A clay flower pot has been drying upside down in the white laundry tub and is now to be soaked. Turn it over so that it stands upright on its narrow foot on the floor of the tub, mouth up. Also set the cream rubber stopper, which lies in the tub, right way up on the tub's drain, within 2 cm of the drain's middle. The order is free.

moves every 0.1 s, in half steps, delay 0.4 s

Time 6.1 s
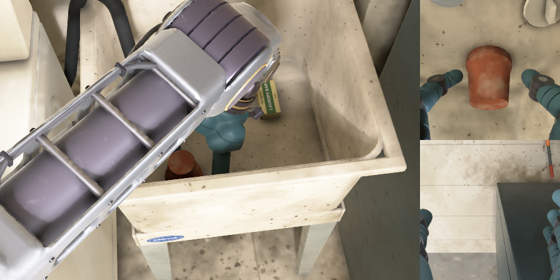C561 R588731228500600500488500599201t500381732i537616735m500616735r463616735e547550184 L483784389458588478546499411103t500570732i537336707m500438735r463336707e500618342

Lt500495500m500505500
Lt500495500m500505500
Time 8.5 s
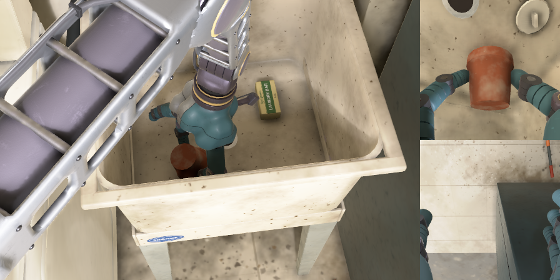C561 R588731228500600500488500599201t500381732i537616735m500616735r463616735e547550183 L488778392482598491546501411066t500548732i537359724m500454734r463359724e494592349

L545490533517498464500
L548492532515498463500
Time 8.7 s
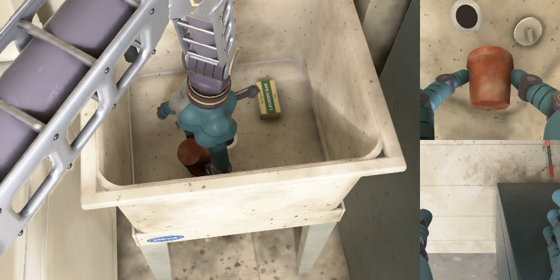C561 R588731228500600500488500599201t500381732i537616735m500616735r463616735e547550183 L491776395491599496546501411066t500548732i537365727m500454734r463365727e487587352

L539498526514498465500
L537500526514498465500
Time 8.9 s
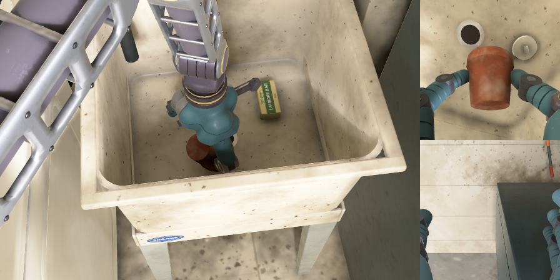C561 R588731228500600500488500599201t500381732i537616735m500616735r463616735e547550183 L498775399505600504547501412066t500548732i537372731m500454734r463372731e479584356

L530504521517498464500e331588525
L525506519517498464500e328606511
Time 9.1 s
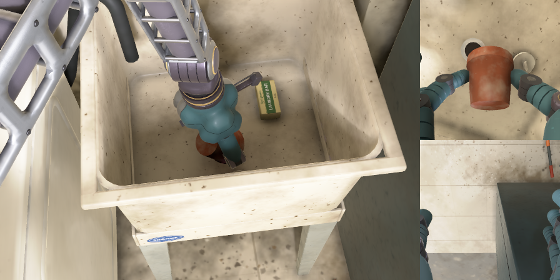C561 R588731228500600500488500599201t500381732i537616735m500616735r463616735e547550183 L503774403516598510547502412066t500548732i537375732m500454734r463375732e468584360

L517510511514500465500
L507510509512500470500
